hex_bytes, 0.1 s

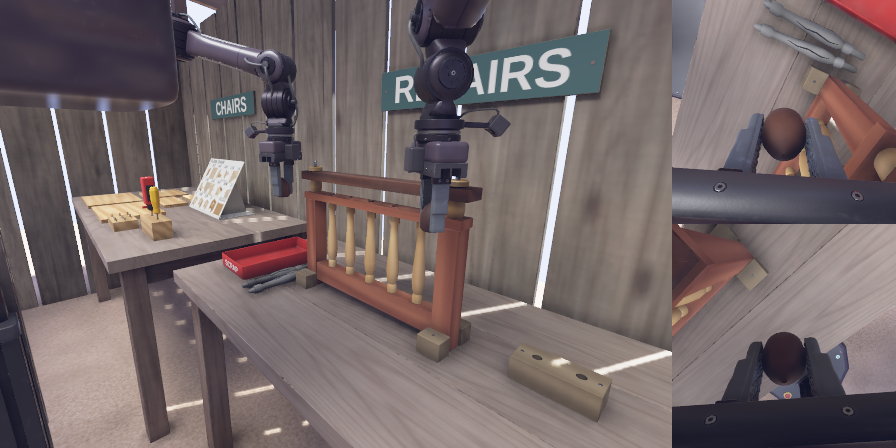R 150 123 508, 0 100 0, 9 0 -100, 35. L -134 123 838, 1 100 0, 49 -1 87, 35. Base. Camera 406, 0 25 97, 100 0 0

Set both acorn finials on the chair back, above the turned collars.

8057E46DD80380160BC627FF8106DD7FA7FA753C67800800800
